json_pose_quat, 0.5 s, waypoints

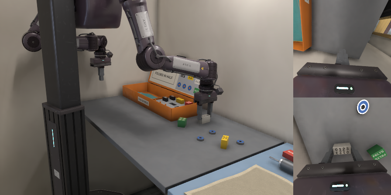R 422 -368 833, 1 -1 -100, -98 20 -1, 55. L 255 222 952, 0 0 -100, -100 9 0, 0. Base. Camera -625 -993 1278, 69 67 -29, 70 -72 1
{"right": {"position": [0.422, -0.368, 0.833], "rotation": [0.000, -0.633, 0.774, -0.004], "gripper": 0.055}, "left": {"position": [0.255, 0.222, 0.952], "rotation": [0.001, -0.676, 0.737, 0.000], "gripper": 0.000}, "base": [0.000, 0.000, 0.000]}

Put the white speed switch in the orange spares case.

{"right": {"position": [0.422, -0.359, 0.904], "rotation": [0.019, -0.558, 0.830, 0.010], "gripper": 0.053}, "left": {"gripper": 0.003}}
